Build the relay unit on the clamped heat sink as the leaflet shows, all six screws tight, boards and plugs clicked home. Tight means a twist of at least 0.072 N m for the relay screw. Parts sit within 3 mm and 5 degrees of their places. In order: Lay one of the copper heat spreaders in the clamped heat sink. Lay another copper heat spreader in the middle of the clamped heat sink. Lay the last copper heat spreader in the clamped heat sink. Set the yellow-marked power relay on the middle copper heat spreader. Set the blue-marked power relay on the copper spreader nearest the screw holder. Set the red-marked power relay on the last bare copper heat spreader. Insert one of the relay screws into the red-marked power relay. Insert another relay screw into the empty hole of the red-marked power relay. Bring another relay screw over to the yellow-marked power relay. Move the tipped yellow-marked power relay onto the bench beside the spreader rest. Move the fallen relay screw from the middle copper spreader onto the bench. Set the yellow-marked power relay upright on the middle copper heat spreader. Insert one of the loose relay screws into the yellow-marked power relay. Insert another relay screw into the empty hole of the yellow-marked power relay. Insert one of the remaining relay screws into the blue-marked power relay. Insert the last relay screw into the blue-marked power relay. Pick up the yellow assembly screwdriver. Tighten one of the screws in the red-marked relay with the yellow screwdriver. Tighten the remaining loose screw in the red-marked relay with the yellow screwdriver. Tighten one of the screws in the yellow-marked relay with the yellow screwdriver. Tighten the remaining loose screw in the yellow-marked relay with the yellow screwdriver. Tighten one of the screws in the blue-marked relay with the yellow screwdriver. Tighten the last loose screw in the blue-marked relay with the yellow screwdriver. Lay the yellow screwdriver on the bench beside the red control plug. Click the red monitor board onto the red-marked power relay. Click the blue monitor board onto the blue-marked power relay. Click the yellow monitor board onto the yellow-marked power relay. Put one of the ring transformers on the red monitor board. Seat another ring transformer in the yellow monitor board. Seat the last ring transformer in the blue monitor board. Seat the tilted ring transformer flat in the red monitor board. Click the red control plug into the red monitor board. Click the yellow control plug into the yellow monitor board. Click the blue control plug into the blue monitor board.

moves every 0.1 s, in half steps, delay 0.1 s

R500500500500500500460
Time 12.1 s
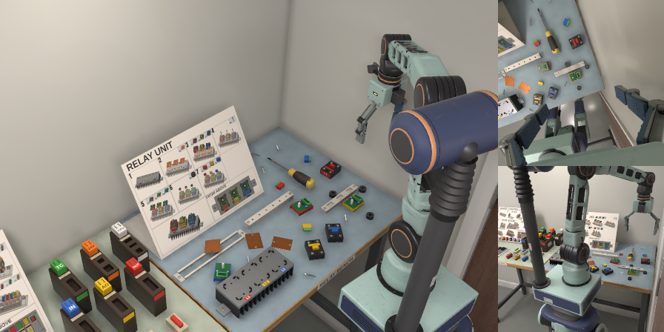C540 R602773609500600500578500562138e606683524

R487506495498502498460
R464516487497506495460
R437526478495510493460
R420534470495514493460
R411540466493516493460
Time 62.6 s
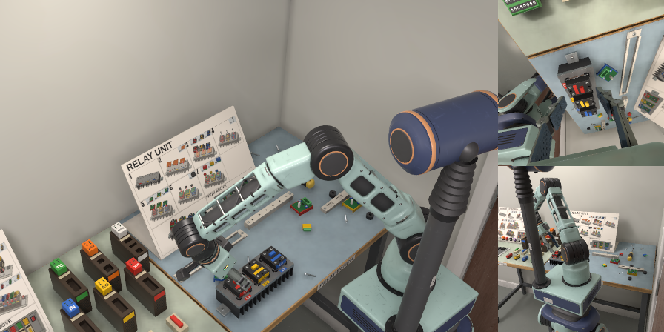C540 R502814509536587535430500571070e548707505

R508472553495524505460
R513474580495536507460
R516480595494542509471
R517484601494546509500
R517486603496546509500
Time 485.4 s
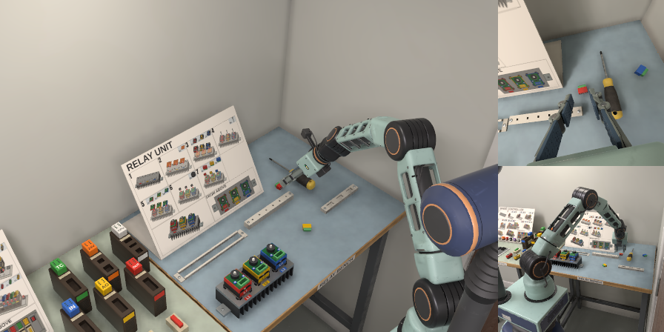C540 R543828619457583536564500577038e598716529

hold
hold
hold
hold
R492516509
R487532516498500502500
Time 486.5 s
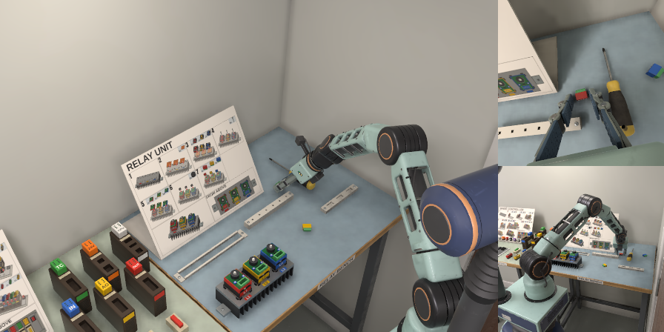C540 R539838623456582536564501577038e597725536

hold
hold
R498506500500500500490
R498504498500500500490
R500504498500500502490
R500504498498500502489
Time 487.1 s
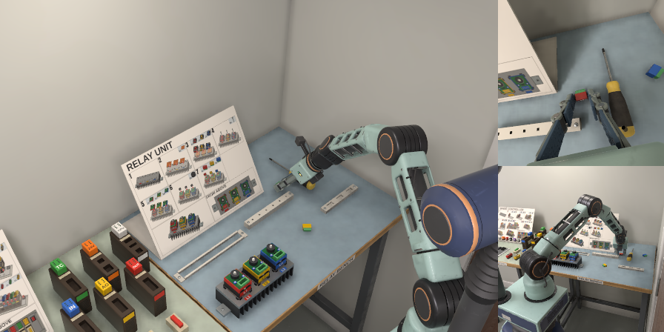C540 R539838624456582537564500577028e597725536

R500504500498500500500
hold
hold
hold
R498484491
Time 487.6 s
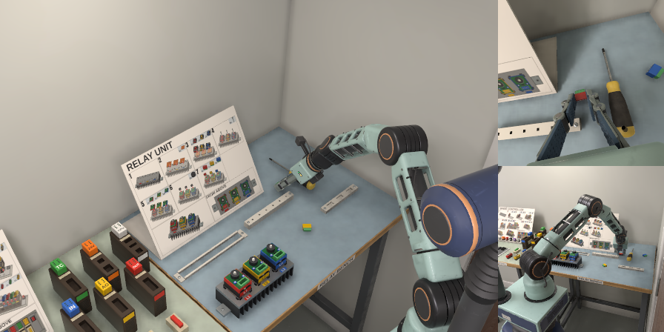C540 R539838624455582537564501577025e597725536

R496466481496500497500
R490456455492500490500
R485460428487500485500
R482466413485502481500
R483472407483502480500
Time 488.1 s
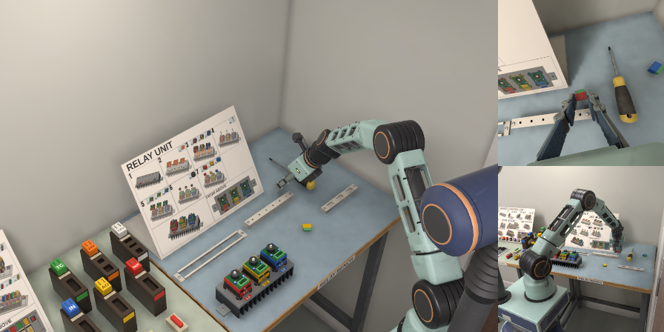C540 R537831614460586532564501577025e591717528

R483476409483502480500
R483478417485502483500
R487480432487502485500
R491488451490500490500
R497494475
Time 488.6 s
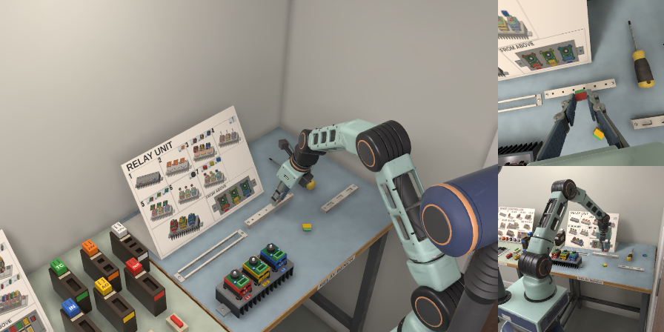C540 R533824592475594521566501575025e578707511

R498498491498500498500
hold
R500502500
hold
B505496500
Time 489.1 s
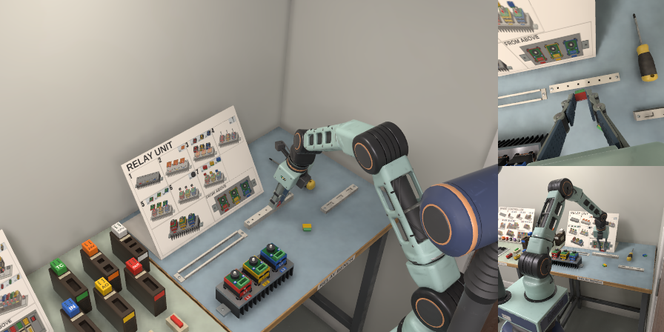C540 R533823589477596519566501575025e577707509

B513490500
B522484500
R499502504498500500500 B531478500
R500500502 B538473500
B543469500
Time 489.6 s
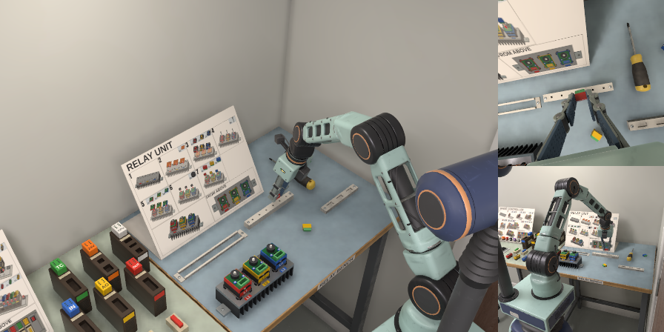C540 R532823599477596519566501575025e576707520

B546466500
B547466500
B546467501
B544468501
B540471500
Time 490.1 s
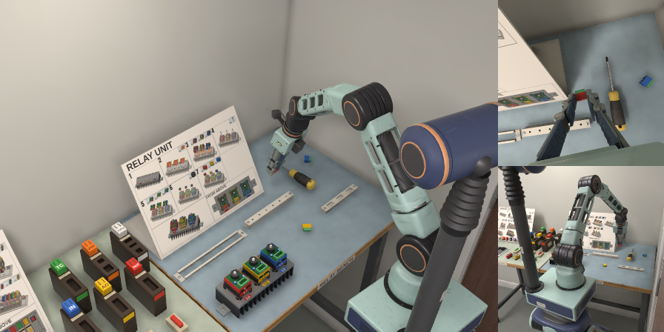C540 R531823630477596518566501575025e575707550

B534475500
B526481500
B517488500
B508494500
hold
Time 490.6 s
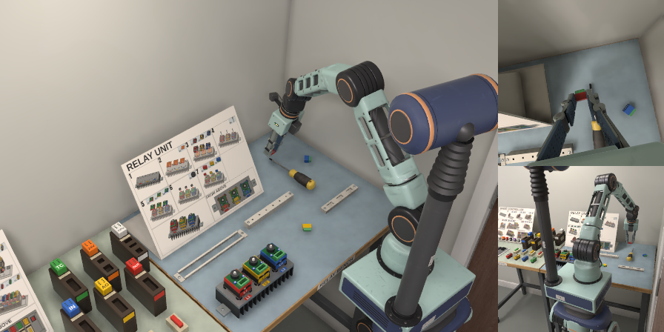C540 R530823651477596518566501576025e574707571

R500498498502500500500
hold
hold
hold
R496486479497500495500
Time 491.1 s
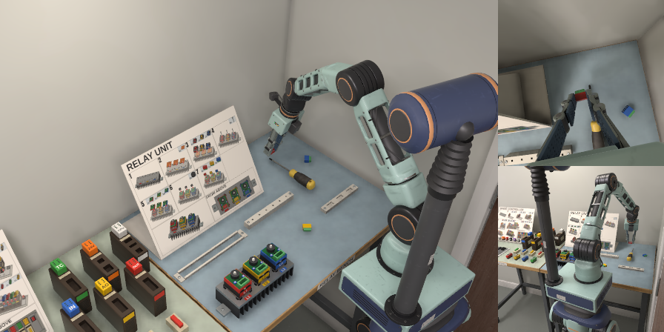C540 R530823651477596519565501576025e574707571

R490472455492500490500
R484470424487502485500
R480478402483502480500
R478484394482502478500
R477486390480502478500
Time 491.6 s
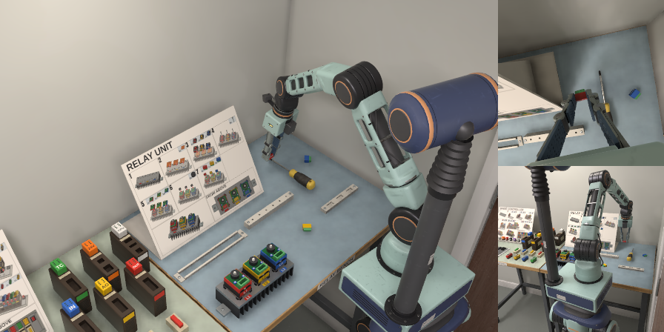C540 R527818636487599511566500575025e571703562

R477488388480502478500
R477488388478502477500
R479488390478502479500
R479488390478502479500
R477486388479502480500
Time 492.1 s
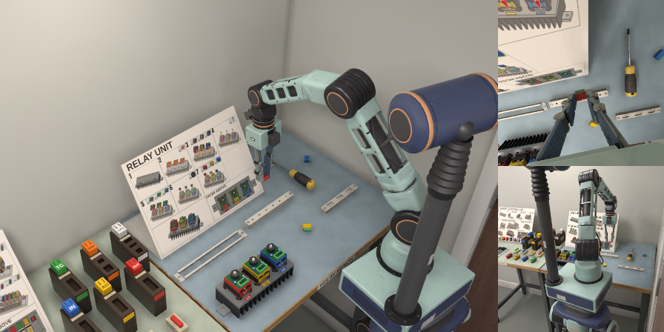C540 R522814606507600493568500574025e565701551

R477488390480502478500
R477488390478502477500
R479488390478502479500
R479486388478502479500e468518475
R479486388479502480500
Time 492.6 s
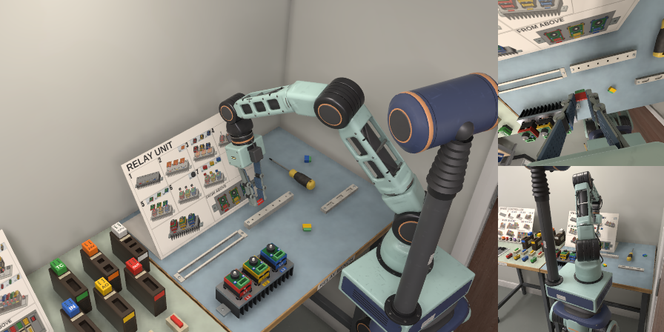C540 R516810576527593475569500572025e558704545

R477486390479502480500
R476486391478502479500
R478486392478502479500
R479488390478502479500
R479488390479502482500
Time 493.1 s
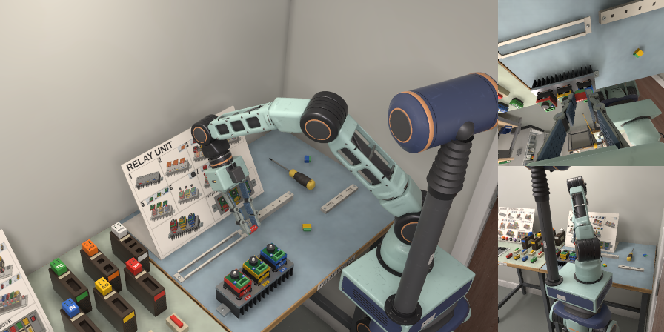C540 R511806545544580458570499572025e549710539

R479488390479502482500
R476494391479502482500
R478506402479504482500
R487524432484502487500
R493536464491502494500
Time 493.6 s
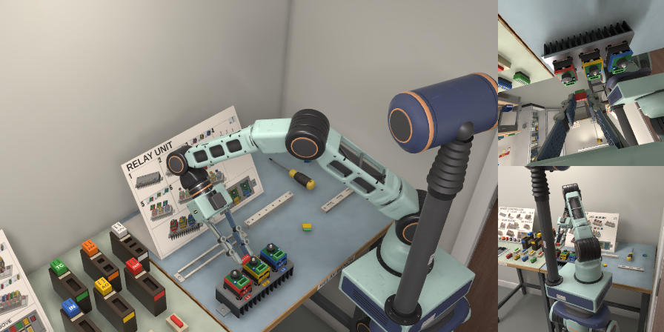C540 R505805516556562445571499571025e540720535

R498528487
hold
hold
hold
hold
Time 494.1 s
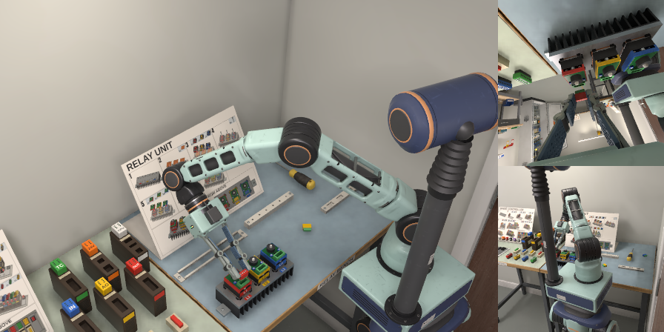C540 R504810512557558442571501570025e537724535

R500508502
R500516502
R500520500
R502518498
R502518498
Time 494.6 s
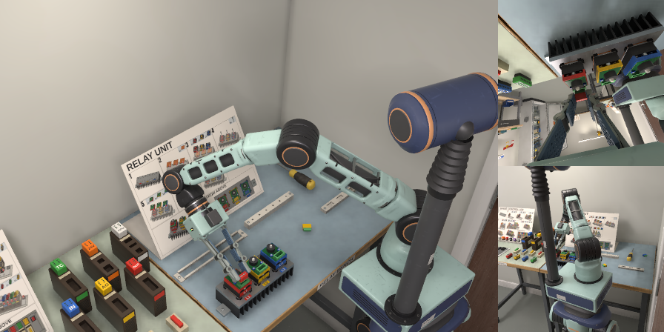C540 R504813512557558442571500570025e536726535

R502522498e495508493
hold
R503518496
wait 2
R503522496
R503528496
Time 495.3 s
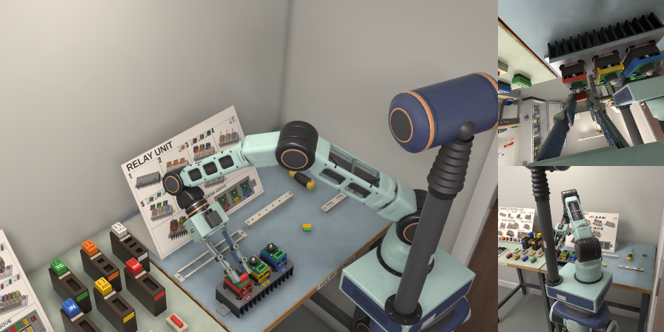C540 R504814512557557441571501570025e536727534

hold
hold
hold
R502512498502500500500
R500502500
R500500500500500500500
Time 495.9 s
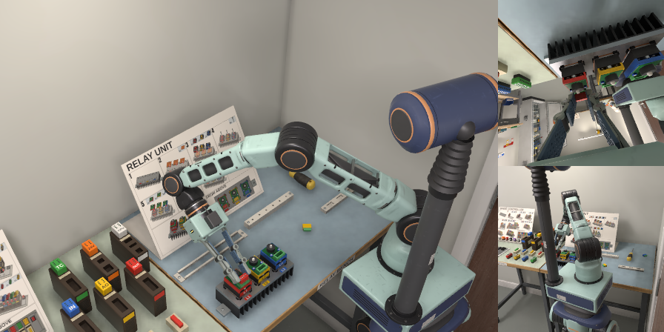C540 R504814512558556441571501570025e535728535

hold
hold
R500500500500500500513
hold
hold
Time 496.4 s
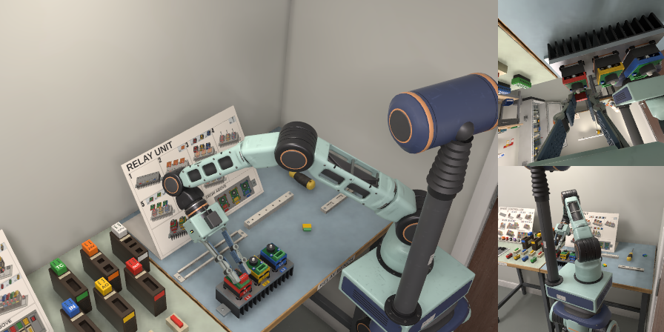C540 R504814512558556441571500570027e535728535

hold
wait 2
R500498500
R500486500
R500474500
R500470500
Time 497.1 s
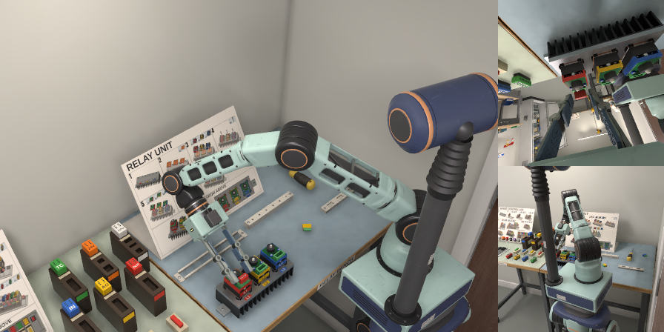C540 R504812512558556441571500570038e536727535

R502474502
R511486508
R522496514
R525502517
R521504516
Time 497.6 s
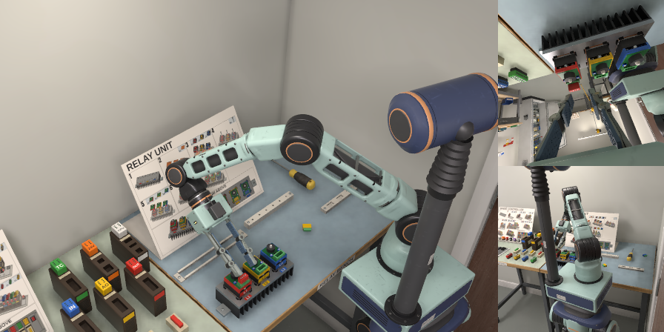C540 R507808514558556441571501570038e538723535

R510508510
R504512503
R502516498
R503516496
R503524496
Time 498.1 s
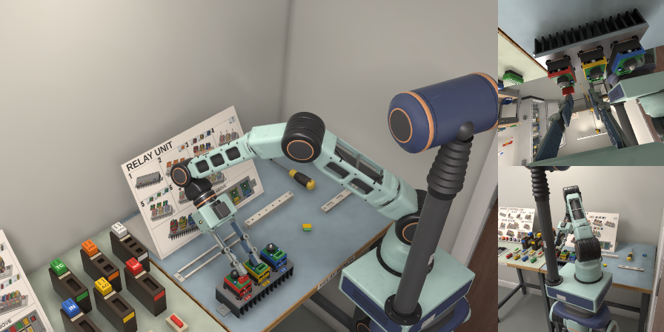C540 R510809516558556440571501570038e539722536

R503528494
hold
R505524495
hold
hold
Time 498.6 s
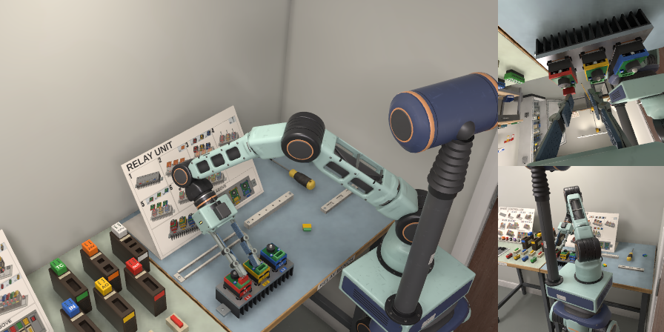C540 R510810515557555439572503570038e539723537

R507498495
R508472500
R519452520505504497500
R529452550502512498500e532460512
R540480577502518500500
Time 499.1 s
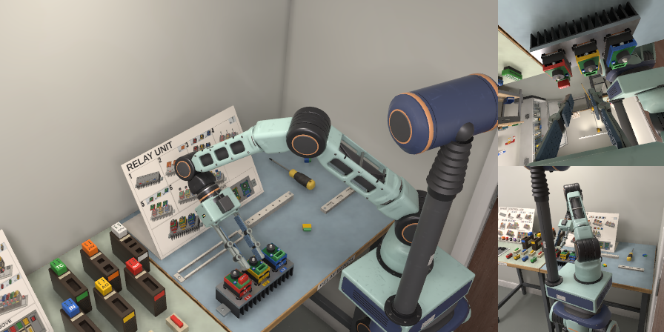C540 R512804518556556439573501568038e542718537

R546510588500522500500
R551526595500524498500
R551530595500522498500
R551532593502522500500
R553532596502522500500
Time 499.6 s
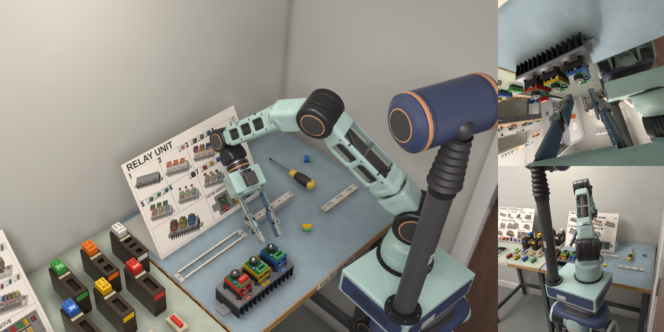C540 R525807543542556429586501551038e549714549

R551530593502522500500
R551532593502522498500e512522555
R551532593500522498500e512526555
R549532593500522500500
R549530593502522500500
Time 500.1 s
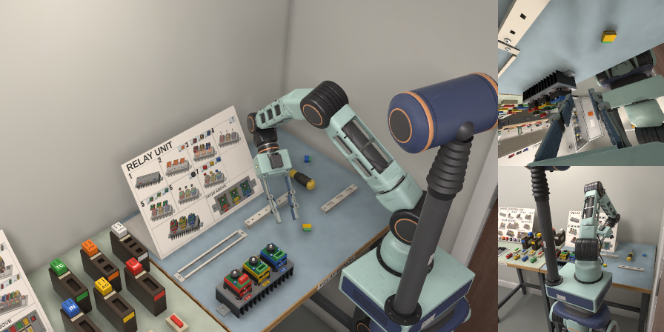C540 R539816568525556421595500531038e554718565

R551532593502522500500
R550534587502522500500
R550540581502520500500
R536540546502514498500
R518538510502508498500
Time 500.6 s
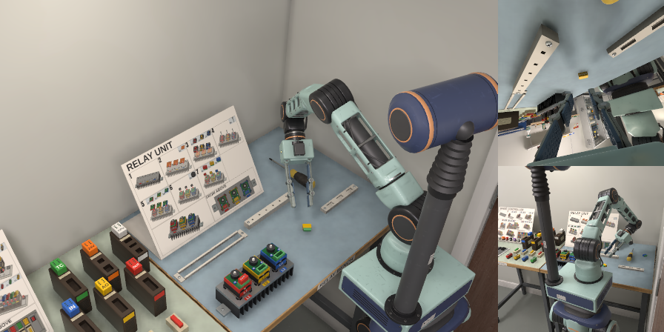C540 R552825592509557418599500511038e561728583

R505524495
hold
R500500500500500500500
hold
hold
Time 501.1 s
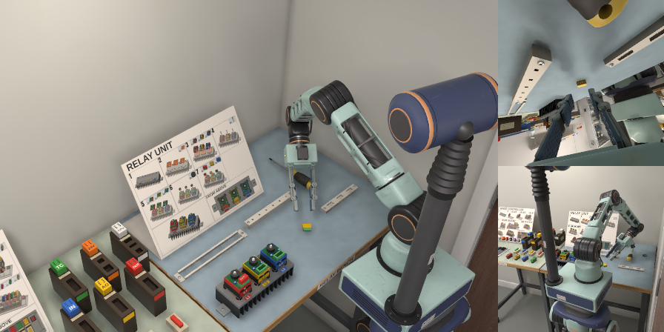C540 R553829592507557418600500509038e562731585

hold
hold
hold
R498500498
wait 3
R508516489500506500500
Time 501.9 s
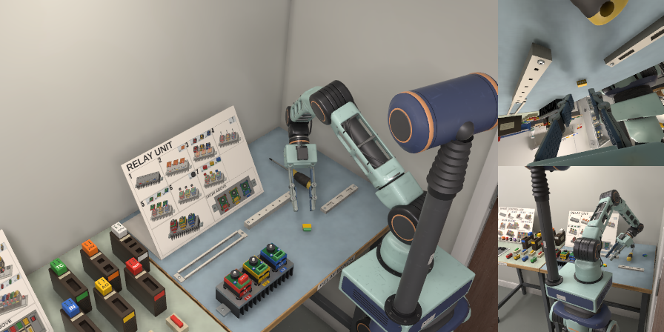C540 R553829592507557418600500509038e562731585

R514532478500510500500e498502500
R514538472500508500500
R505536473502504500500
R504530478
R503522484
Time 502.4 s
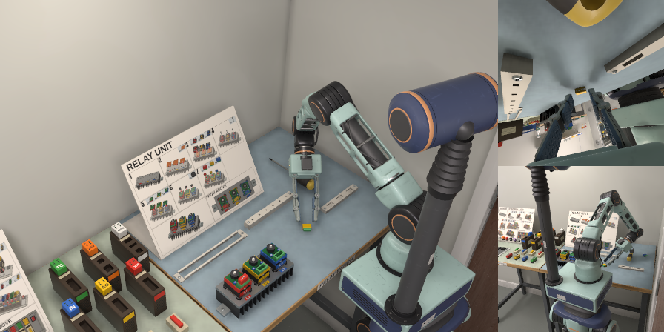C540 R555837586503557418600500503038e561732585

R500512492
hold
hold
R499506496500500500490
R498504498500500500490
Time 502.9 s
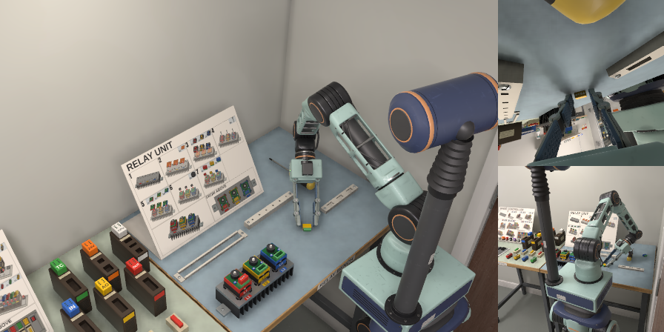C540 R556839585502558418600500503038e561732585

R498504498500500500490
R500504500502500500487
hold
hold
R500504500500500500500
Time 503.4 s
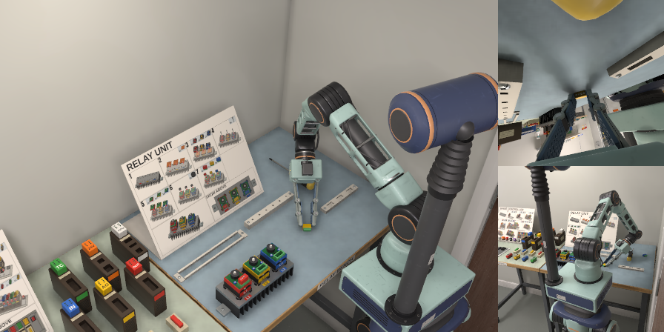C540 R556839584502558418600500503025e561732585

hold
hold
R493482497504492501500
R485462495510482502500
R468458488520462504500
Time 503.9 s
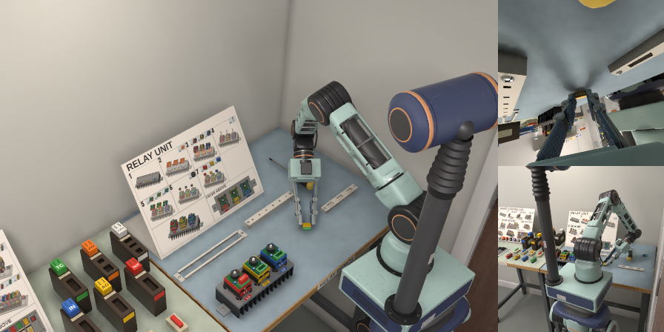C540 R555836584505559419600501507025e561731584

R452468485527446505500
R443476481529436508500
R445480481528436512500
R444482483527436517500
R443482481525436519500e492456413
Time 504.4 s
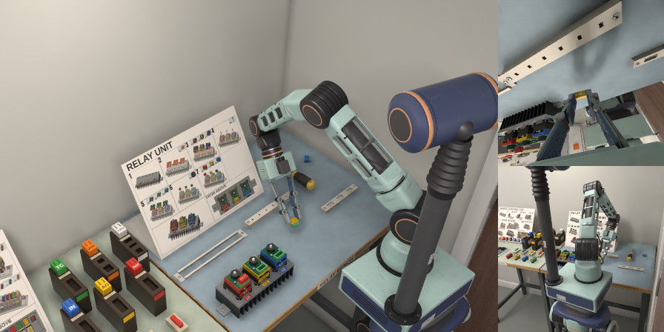C540 R542829580535578448583501556025e553718563

R443482481522436523500e501458419
R440482482520436524500
R442482483515438527500
R441482480512436531500
R441480480510436531500
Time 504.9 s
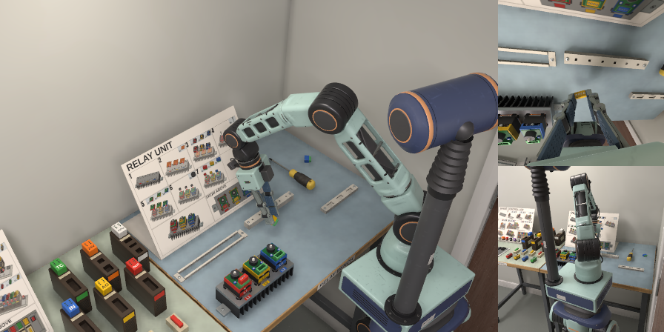C540 R526824574534593486536501593025e555706543

R441480480506434532500
R441482478502434533500
R448482476498436530500
R459480472492436529500
R468480465489434526500
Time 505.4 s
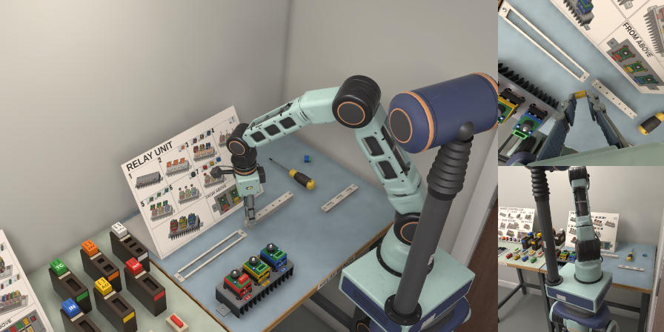C540 R511819568508600502474500597025e566696537

R483480462487436524500
R490480455486432522500
R502480449484430519500
R509480445483430515500
R511480445482432511500
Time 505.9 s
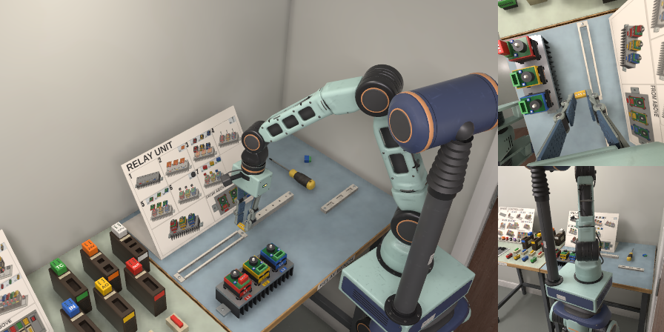C540 R508814556490599488422500563025e578691540

R511480445480432508500
R513482445478432508500e497504514
R513480443476430506500
R513480443477430502500
R515480446478430498500
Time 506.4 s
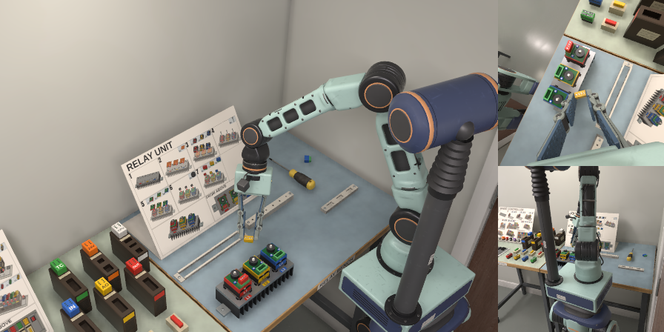C540 R512808541499594465400500503025e581690543

R515482446478430496500
R515482444479430494500
R515490446480432490500
R513500452482440488500
R509520465487458491500
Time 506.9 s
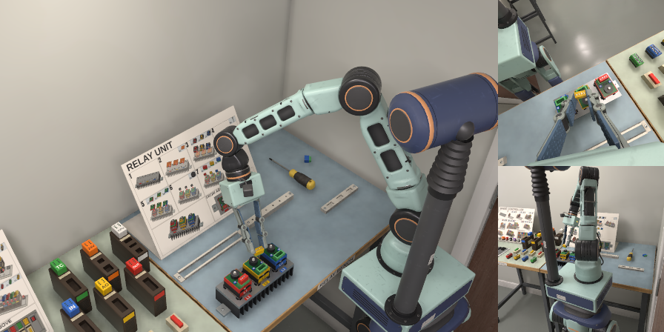C540 R516804526531585457418500442025e570697549

R505534483494476497500
R503528493
hold
hold
R500498500500500500500
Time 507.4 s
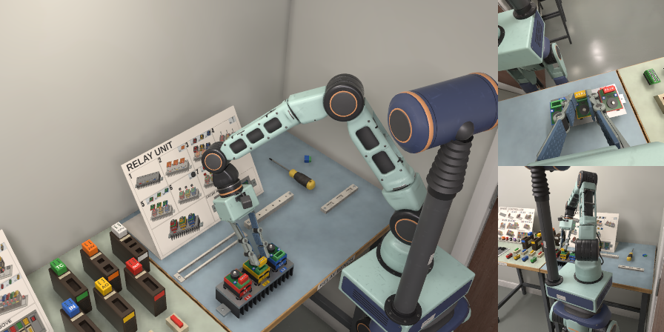C540 R517809523540582459429500430025e562703550

hold
hold
hold
R500510502
R500518502
R502522500
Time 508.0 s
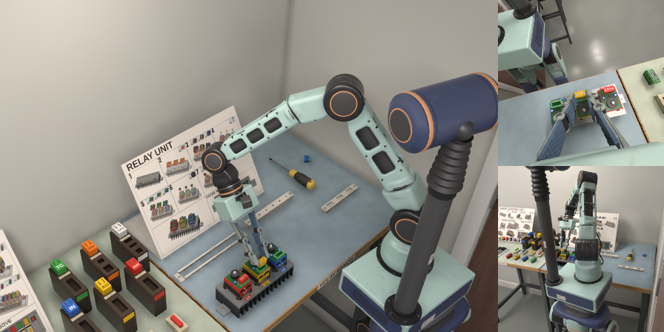C540 R517810523540582459429500430025e562703550

R502520498
R505522497
R505528495
hold
R505518495
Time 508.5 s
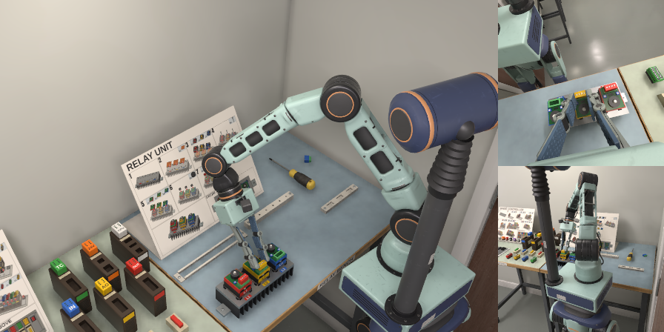C540 R517813523540582459429500430025e560705552

hold
hold
R505524493
R505528493
R505530493
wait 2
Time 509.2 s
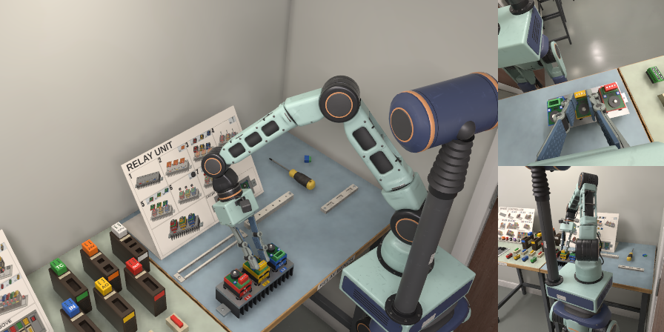C540 R517813523541581458429500430025e559706552

R503514496502500500500
R500504500500500500500e500498492
R500500500e500496492
hold
hold
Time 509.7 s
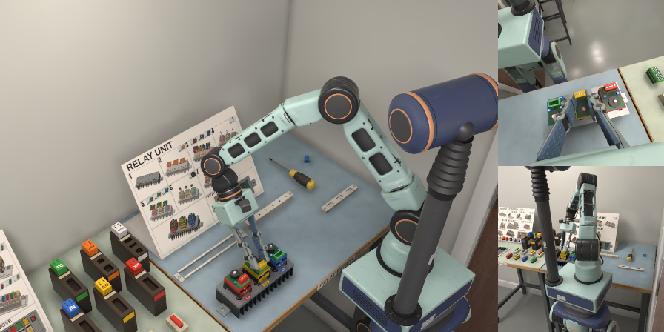C540 R517813523541581458429500430025e559705551

hold
R500500500500500500513
hold
hold
hold
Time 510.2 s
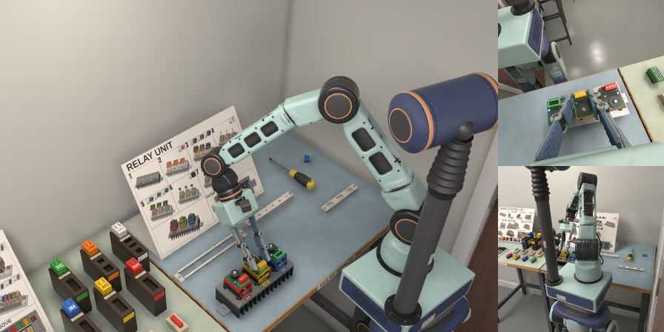C540 R517813523541581458429500430038e559705551

hold
hold
R500476500
R502456509502504500500
R512462543509522506500
R522484578516540513500
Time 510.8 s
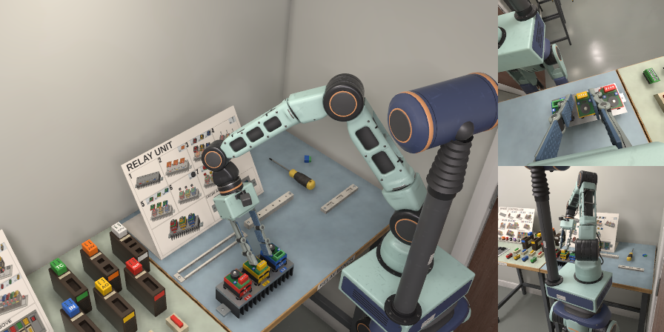C540 R517808525539582458427500432038e562703550

R528500599522548514500
R527510603524550513500
R527516605525552509500
R529516601525550507500
R529516603527550505500
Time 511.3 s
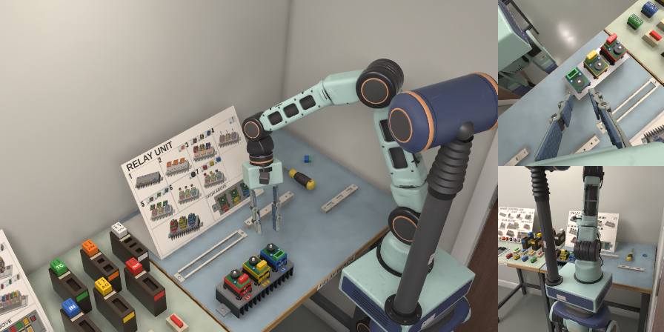C540 R524809552510593465404500472038e581692549

R527514601528550503500
R529514603529550499500
R531514604529550496500
R529516603528550493500
R529516603528552491500
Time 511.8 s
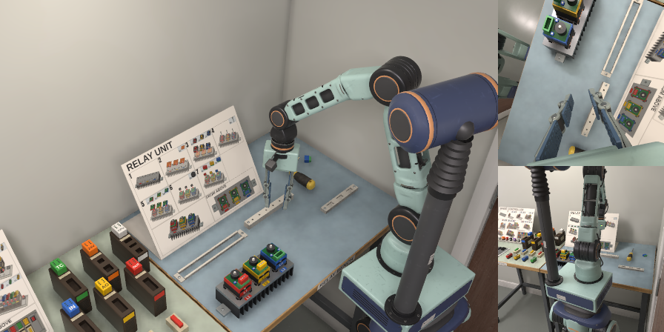C540 R532813580498599488402500520038e588689547

R529516603527550489500
R531514604525550487500
R531516604525550485500
R531516604524552482500e444530518
R531516604522552480500
